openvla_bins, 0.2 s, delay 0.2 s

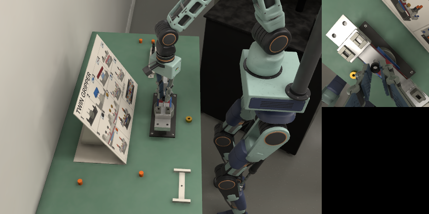R 12 -45 1424, -2 69 73, -83 -41 37, 19. Base. Camera 1144, 1 -69 -73

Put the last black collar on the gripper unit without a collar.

128 129 129 128 128 128 18 128 128 128
